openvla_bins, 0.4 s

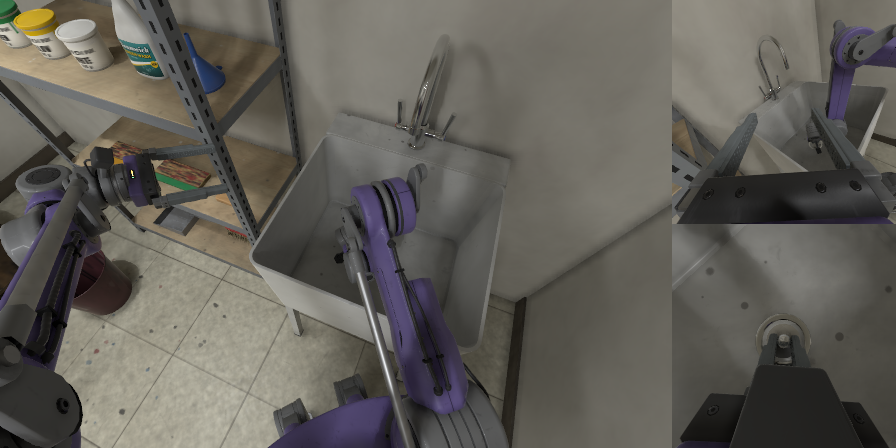R 139 118 1076, 41 37 83, 30 81 -50, 19. L -225 -103 582, 89 -24 39, 37 87 -32, 80. Camera 1000, 0 -53 -85

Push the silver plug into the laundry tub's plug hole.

128 126 125 129 127 127 103 128 128 128 128 128 128 255
